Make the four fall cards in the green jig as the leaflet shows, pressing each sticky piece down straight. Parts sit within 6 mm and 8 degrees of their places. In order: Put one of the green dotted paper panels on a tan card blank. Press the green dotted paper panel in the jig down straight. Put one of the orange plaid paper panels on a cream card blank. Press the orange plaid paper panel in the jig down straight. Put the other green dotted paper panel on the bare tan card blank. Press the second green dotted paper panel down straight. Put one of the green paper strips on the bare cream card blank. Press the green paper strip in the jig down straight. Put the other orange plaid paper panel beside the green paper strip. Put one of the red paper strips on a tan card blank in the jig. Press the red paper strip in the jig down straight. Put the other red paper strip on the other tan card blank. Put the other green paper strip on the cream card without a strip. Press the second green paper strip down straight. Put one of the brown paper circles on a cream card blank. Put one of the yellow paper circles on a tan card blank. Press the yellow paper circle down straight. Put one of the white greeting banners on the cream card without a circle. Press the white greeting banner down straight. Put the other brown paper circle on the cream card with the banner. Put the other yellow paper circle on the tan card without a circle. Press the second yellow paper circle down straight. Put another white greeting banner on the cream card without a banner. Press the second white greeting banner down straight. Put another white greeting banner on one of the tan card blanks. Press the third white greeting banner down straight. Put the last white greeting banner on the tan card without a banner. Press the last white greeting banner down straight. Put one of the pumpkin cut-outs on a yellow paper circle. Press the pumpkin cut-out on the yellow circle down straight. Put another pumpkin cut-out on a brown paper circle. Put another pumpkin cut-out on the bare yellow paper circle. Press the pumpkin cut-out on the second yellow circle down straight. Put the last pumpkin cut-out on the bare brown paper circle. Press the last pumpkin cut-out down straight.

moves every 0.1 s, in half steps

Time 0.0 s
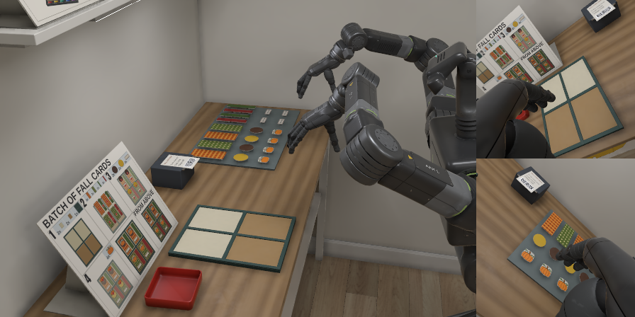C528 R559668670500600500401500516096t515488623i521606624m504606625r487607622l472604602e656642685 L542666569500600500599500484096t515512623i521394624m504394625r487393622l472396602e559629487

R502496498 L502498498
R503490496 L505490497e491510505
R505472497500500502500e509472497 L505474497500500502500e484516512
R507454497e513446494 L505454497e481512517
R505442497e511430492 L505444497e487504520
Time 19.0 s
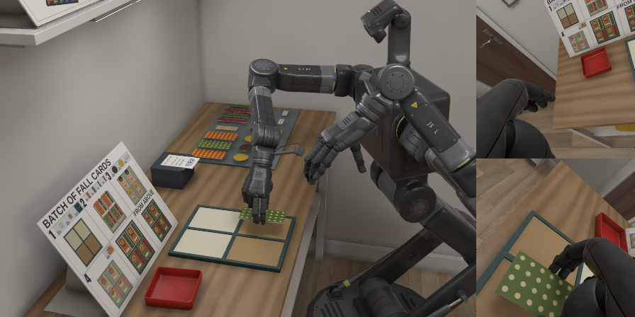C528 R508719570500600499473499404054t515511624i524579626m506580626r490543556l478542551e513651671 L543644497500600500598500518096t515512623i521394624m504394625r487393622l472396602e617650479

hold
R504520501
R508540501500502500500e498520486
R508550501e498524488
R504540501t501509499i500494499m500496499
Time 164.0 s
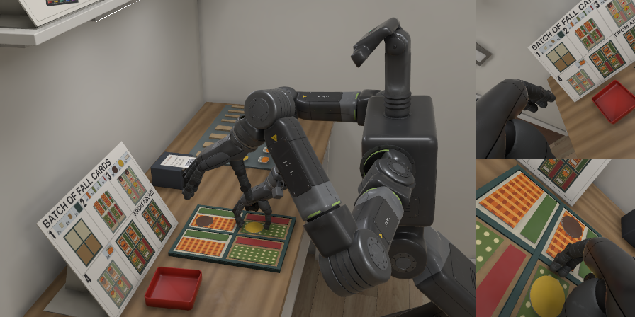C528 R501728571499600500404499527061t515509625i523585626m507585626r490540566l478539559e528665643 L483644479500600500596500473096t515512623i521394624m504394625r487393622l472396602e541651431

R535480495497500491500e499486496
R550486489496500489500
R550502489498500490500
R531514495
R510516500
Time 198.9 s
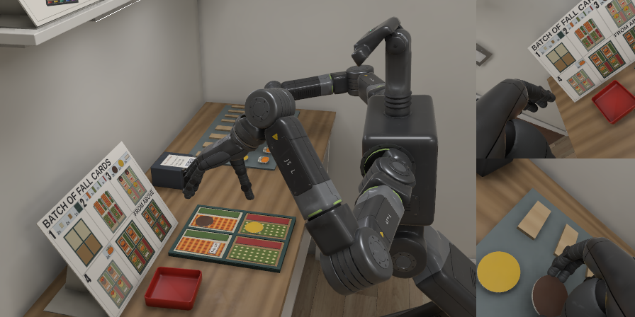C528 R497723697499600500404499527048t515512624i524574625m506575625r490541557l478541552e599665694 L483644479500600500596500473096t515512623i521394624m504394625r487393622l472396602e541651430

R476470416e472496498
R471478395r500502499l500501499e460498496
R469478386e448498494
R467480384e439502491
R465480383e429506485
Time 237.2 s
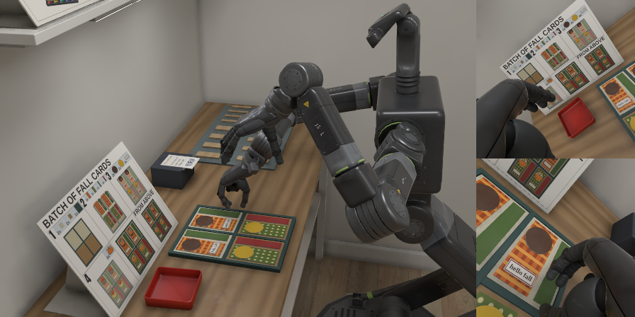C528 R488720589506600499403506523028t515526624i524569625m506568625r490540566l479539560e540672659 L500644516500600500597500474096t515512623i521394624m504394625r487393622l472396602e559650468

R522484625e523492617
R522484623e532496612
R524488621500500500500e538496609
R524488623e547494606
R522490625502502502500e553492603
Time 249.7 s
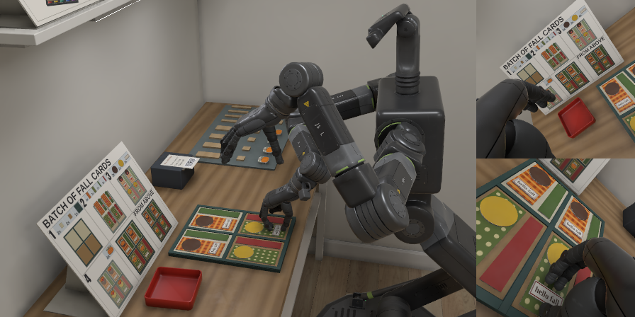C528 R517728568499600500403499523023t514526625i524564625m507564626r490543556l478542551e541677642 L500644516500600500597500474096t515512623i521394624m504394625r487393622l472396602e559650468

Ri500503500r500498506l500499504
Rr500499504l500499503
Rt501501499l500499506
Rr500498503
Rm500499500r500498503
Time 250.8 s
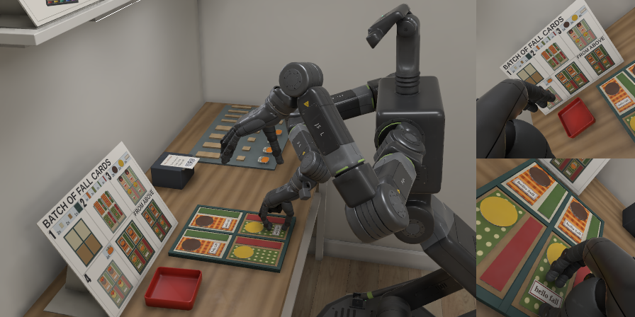C528 R518727568500600500403500523027t515526624i524567625m506568626r490540566l479539560e541677641 L500644516500600500597500474096t515512623i521394624m504394625r487393622l472396602e559651468

R529488494498500488500
R529502494498500490500
R519514497
R506516499
hold
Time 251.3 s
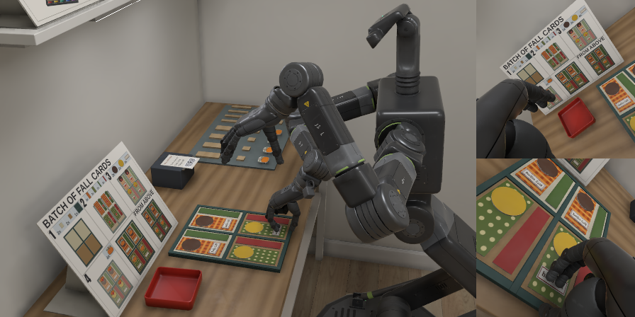C528 R523728566506600498403507524026t515526624i524567625m506567625r490540566l479539560e541679641 L501644516500600500597500474096t515512623i521394624m504394625r487393622l472396602e559650468

Rm500501500
Ri500501500
Ri500502501m500502500
R502498502
R501480506i501503501m500503500
R496460516m500501501
R487454543i500501500
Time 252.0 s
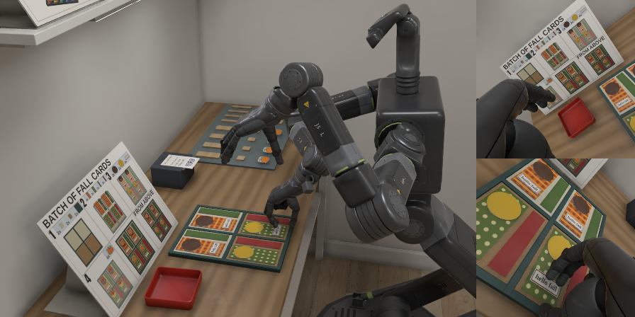C528 R522723568506600498403507523029t515526624i524569626m506569625r490540566l479539560e541677642 L500644515500600500597500474096t515512623i521394624m504394625r487393622l472396602e559651468

R479464574i500499500m500499500e492478566
R471476599e494464592
R465484612e498454607
R466488618e508464610
R466488618502500500500e518478610
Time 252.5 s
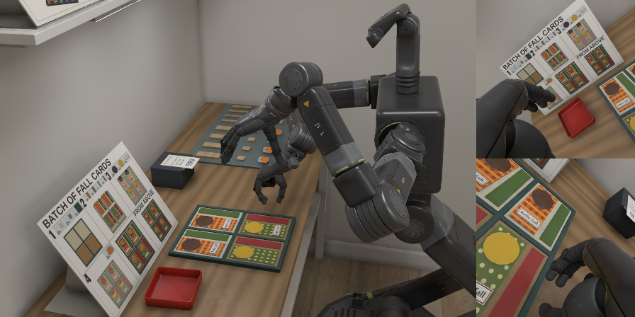C528 R515719590506600498403507523028t515526624i524568626m506568625r490540566l479539560e540669665 L500644516500600500597500474096t515512623i521394624m504394625r487393622l472396602e559650468

R466486618502500502500e527484605
R470488619e535486604
R474490619e543490604
R478490620500500502500e552490601
R484492621e558500596
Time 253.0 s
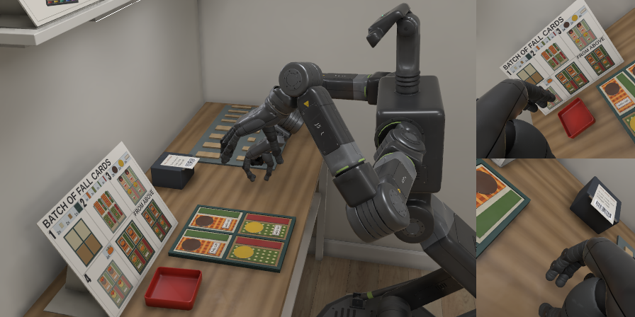C528 R507716622505600499403505523028t515526624i524568626m506568625r490540566l479539560e550666692 L500644516500600500597500474096t515512623i521394624m504394625r487393622l472396602e559650468

R488492622e565504593
R491494624e572502588
R495494625e577494582
R502496624502500502500e582494575
R506496622e587492570
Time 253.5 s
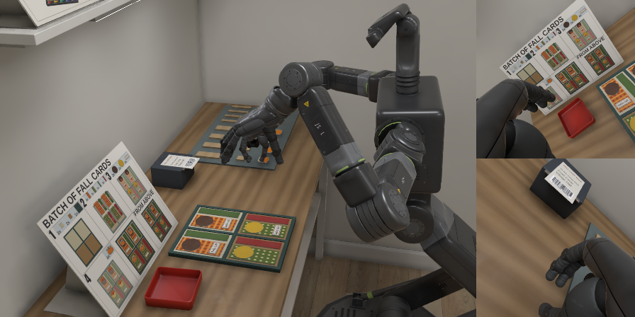C528 R505715653504600499403504523028t515526624i524568626m506568625r490540566l479539560e568666713 L500644516500600500597500474096t515512623i521394624m504394625r487393622l472396602e559651468

R510496623e591494564
R512498623e591492556
R511500625500502502500e590490548
R512498623
R513498625
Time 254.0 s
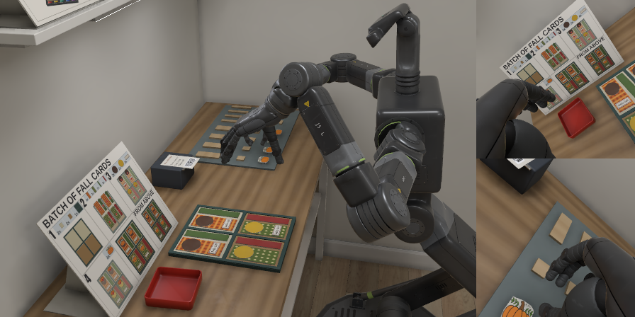C528 R507715683503600499403503524028t515526624i524568626m506568625r490540566l479539560e590664727 L500644516500600500597500474096t515512623i521394624m504394625r487393622l472396602e559651468

R516498622
R518500624502500502500
R520500622
R524498621
R529500618
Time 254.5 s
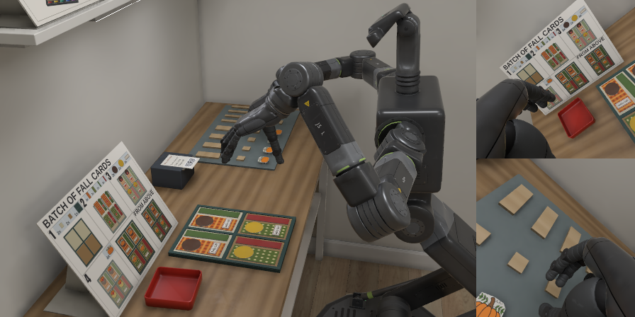C528 R512715713502600500403502524028t515526624i524568626m506568625r490540566l479539560e609663732 L501644516500600500597500474096t515512623i521394624m504394625r487393622l472396602e559651468

R533500618500500502500
R537500619
R541498617
R543500616
R546500612502500502500
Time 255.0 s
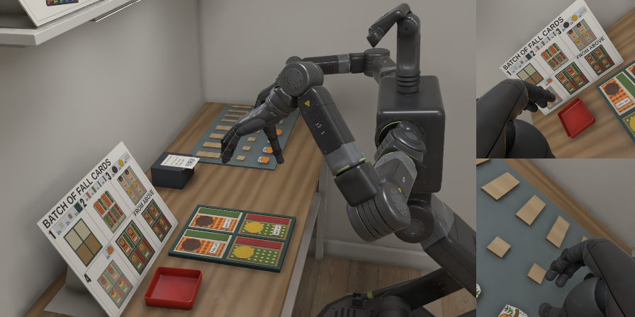C528 R521715742501600499403501524028t515526624i524568626m506568625r490540566l479539560e622662733 L501644516500600500597500474096t515512623i521394624m504394625r487393622l472396602e559651468

R550500611
R554500609
R556500610
R556502610502500502500
R555502605
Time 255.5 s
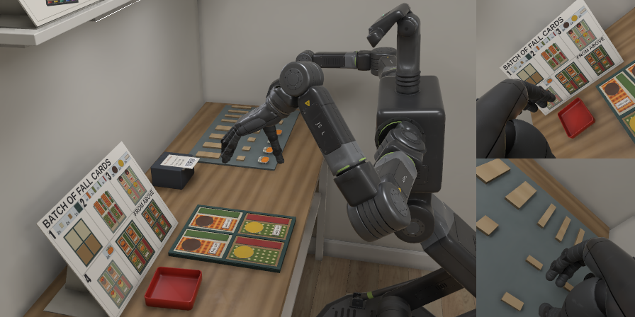C528 R535716769499600500403499524028t515526624i524568626m506568625r490540566l479539560e628661732 L501643516500600500597500474096t515512623i521394624m504394625r487393622l472396602e559651468

R547500590
R536500568e494496501
R521498538
R508496515
hold
hold
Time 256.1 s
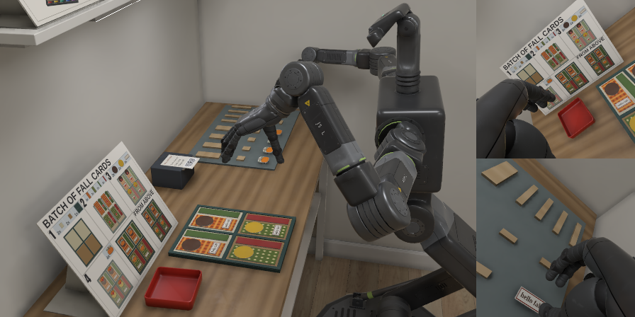C528 R541716781499600500403499524028t515526624i524568626m506568625r490540566l479539560e627661732 L501643516500600500597500474096t515512623i521394624m504394625r487393622l472396602e559651468

hold
hold
R498498498
hold
R498498498
R498498498
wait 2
R500518498500502500500
R503538496500504500500
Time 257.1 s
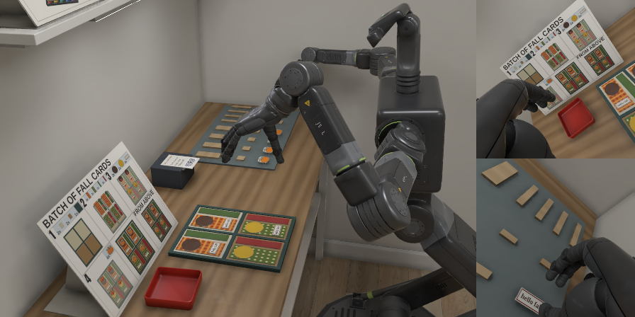C528 R541717781499600500403499524028t515526624i524568626m506568625r490540566l479539560e627661732 L501643516500600500597500474096t515512623i521394624m504394625r487393622l472396602e559651468

R503554496500504500500
R502556498500504500500
R500548498
R500536498
R500516500
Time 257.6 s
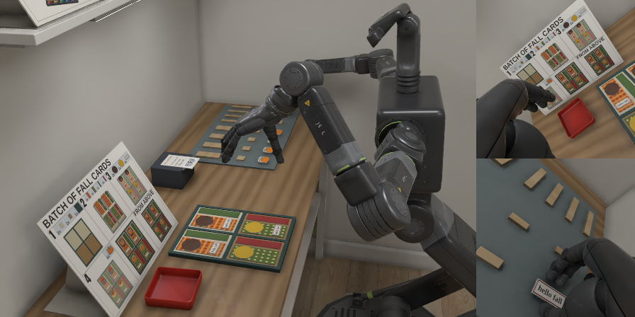C528 R541729781499600500404499527028t515526624i524568626m506568625r490540566l479539560e626663732 L501643516500600500597500474096t515512623i521394624m504394625r487393622l472396602e559651468

hold
hold
Rt499501500i500496499m500498500
Rt499503500i500494499m500495500
Ri500494500
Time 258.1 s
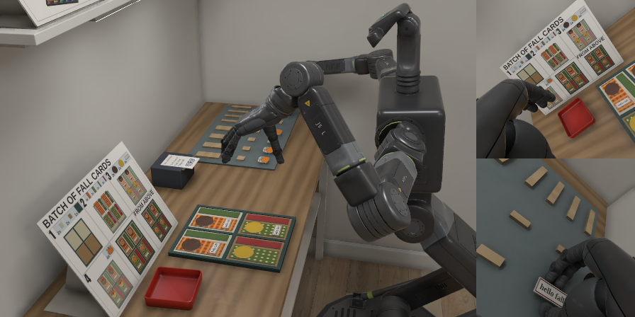C528 R541730781499600500404499527023t516526624i524564625m506565625r490540566l479539560e626663732 L501644516500600500597500474096t515512623i521394624m504394625r487393622l472396602e559651468

Rt499504500i500496500m500495500
Ri500496500m500495500
Rt499504500i500495500m500495500
R498502500t499505500m500495500
Rt499502500i499500500m500499500
Rt500507498i499499499m500498499r500500499l500501499
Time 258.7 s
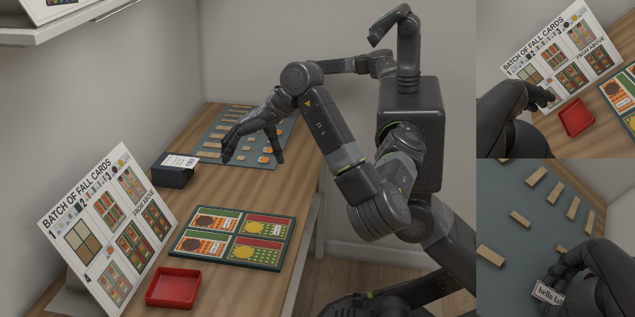C528 R541730781499600500404499527018t515527625i524560626m506560626r490540566l479539560e626663732 L501644516500600500597500474096t515512623i521394624m504394625r487393622l472396602e559651468

Rt501512496i499497498m500497497r500500497l500500497
Rt501513496i499495498m500496497l501500497
Rt500513497i499494499m499494498r500500497l501500497
Rt500512497r500500497l501501497
Ri499494498
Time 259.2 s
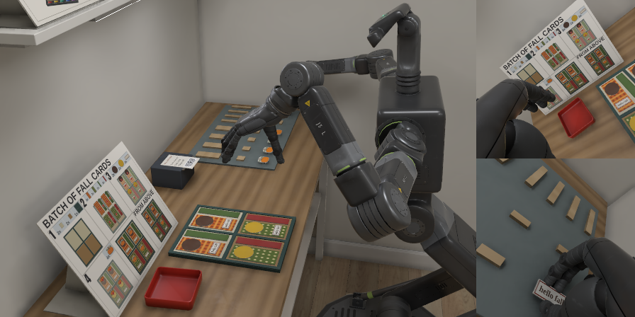C528 R541730781500600500404499527016t516529624i524560625m506560625r491540563l479539556e626663732 L501643516500600500597500474096t515512623i521394624m504394625r487393622l472396602e559651468

Ri499495498r500500497l500500498
Rm500495498r500500497l500500498
R498490500
R498472498r499501498l500501498
R492454487
